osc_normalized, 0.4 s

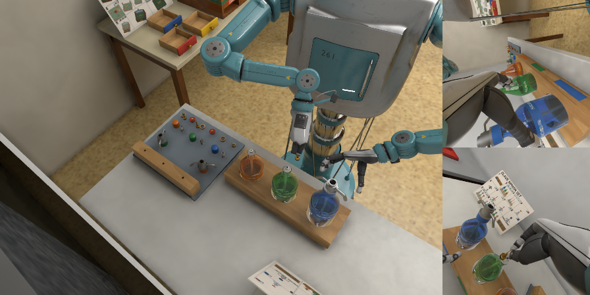R 393 -13 1041, 5 0 -100, 98 21 5, 0, tips 15 40 125, 16 56 126, 6 44 66. L 353 133 914, 80 -16 -57, 20 98 0, 96, tips 15 20 119, 21 -113 120, 4 -114 121. Base. Camera 970 132 1896, -46 -35 -82, -50 86 -9

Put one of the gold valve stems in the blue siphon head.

[0.182, 0.474, 0.282, 0.003, -0.003, 0.281, 1.00, 0.000, 0.000, 0.000, 0.000, 0.000, 0.000, 0.000, 0.000, 0.000, 0.000, 0.000, 0.000, 0.000, 0.000, 0.000, -1.00, 0.000, 0.000, 0.000, 0.000, 0.000, 0.000, 0.000, 0.000, 0.000, 0.000, 0.000, 0.000]
